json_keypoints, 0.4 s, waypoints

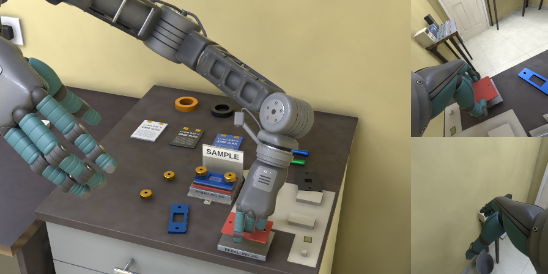R 571 -60 1243, 46 52 -72, 81 -58 10, 96, tips 15 -12 123, 21 106 124, 4 106 125, -13 107 122. L 500 306 846, -20 4 -98, -35 93 11, 33, tips 15 -14 112, 15 -79 114, 6 -45 63, -11 -43 55. Base. Camera 966 -362 1547, -54 65 -53, 77 64 -1
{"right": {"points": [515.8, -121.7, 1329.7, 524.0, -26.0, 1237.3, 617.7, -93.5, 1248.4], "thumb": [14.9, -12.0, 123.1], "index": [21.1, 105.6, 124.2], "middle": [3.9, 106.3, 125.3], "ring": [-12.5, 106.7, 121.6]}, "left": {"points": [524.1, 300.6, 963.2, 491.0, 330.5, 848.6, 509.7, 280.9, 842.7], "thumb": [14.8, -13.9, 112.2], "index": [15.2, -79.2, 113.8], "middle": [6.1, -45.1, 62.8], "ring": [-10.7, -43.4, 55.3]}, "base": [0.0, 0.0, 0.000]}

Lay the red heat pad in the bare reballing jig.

{"right": {"points": [515.8, -121.7, 1329.7, 524.1, -25.9, 1237.4, 617.7, -93.5, 1248.5]}, "left": {"points": [521.5, 302.7, 957.7, 492.3, 325.1, 841.9, 506.0, 289.9, 837.8], "thumb": [15.1, -19.9, 111.2], "index": [16.3, -73.5, 113.1], "ring": [-10.7, -43.5, 55.2]}, "base": [-0.1, 0.2, 0.000]}
